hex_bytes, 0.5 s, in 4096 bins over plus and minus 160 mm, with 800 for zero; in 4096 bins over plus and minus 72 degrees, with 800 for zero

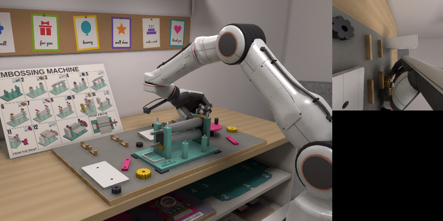R 167 394 1150, 65 71 -27, 38 0 92, 16, tips 24 40 154, 25 93 157, 9 62 105, -14 57 94, -31 56 85. Base. Camera 415, 0 27 96, 100 -2 0

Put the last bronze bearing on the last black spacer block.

8017FF805800800800F3A80E83880180E7A1804800800800800800800800800800800800800
